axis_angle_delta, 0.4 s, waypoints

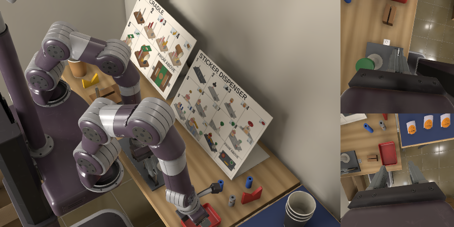R 271 -403 199, 34 3 -94, 4 -100 -1, 60. L 270 -117 75, 1 -49 -87, -100 -2 0, 4. Base. Camera -166 -949 1504, 34 55 -76, 85 -53 -1

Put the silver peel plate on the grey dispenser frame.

right position: 0.0 -0.1 0.0
left position: -0.1 0.3 -0.8; rotation: -0.96 0.17 0.20 0.2; gripper: 0.0
base: 0.0 0.0 -0.1
